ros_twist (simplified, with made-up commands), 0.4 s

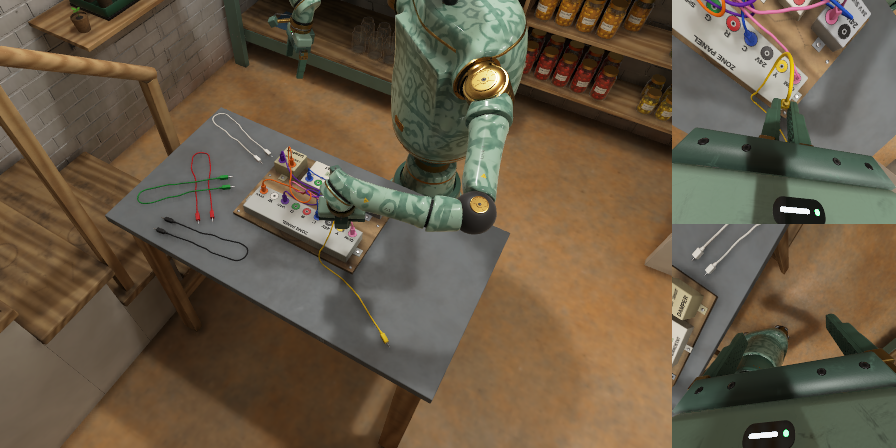R 386 -312 198, 21 -1 -98, -1 -100 1, 110. L 441 307 160, -13 -24 -96, -92 39 2, 11. Base. Camera 706 1003 1195, -19 -55 -81, -94 33 0

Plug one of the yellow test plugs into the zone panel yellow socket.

right_twist: {linear: {x: 0.000, y: 0.000, z: 0.000}, angular: {x: 0.00, y: 0.00, z: 0.00}}
right_gripper: {position: 0.110}
left_twist: {linear: {x: -0.003, y: -0.109, z: -0.129}, angular: {x: -0.58, y: 0.32, z: -0.40}}
left_gripper: {position: 0.000}
cmd_vel: {linear: {x: 0.000, y: 0.000}, angular: {z: 0.000}}
